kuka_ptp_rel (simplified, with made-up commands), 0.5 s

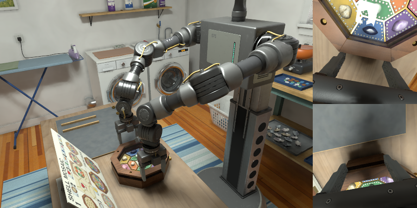R joints 84 -2 -123 52 -62 13 -122, 610 -101 75, -1 -4 -100, -100 -2 1, 80. L joints 86 10 -123 63 -59 10 -121, 604 173 73, -1 2 -100, -100 -2 1, 80. Torso joints 810. Base. Camera 887 827 763, -38 -80 -46, -89 45 -5

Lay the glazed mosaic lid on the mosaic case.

R: PTP_REL {A1 -1.54, A2 -0.80, A3 -0.92, A4 -2.27, A5 1.04, A6 0.24, A7 -0.77}
R: GRIP(80.0)
L: PTP_REL {A1 -1.39, A2 -0.52, A3 -0.47, A4 -1.47, A5 0.93, A6 -0.23, A7 -0.50}
